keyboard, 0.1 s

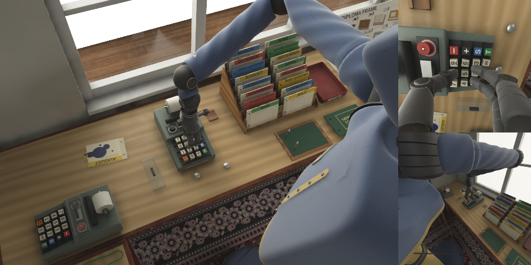R 0 1243 774, 0 100 0, 41 0 -91, 27, tips 0 -26 178, 15 23 178, -15 23 178. Base. Camera 1357, 3 84 54, 100 -3 0

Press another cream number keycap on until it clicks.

> a1 f5 s1 x2 B 0 0 -0.1
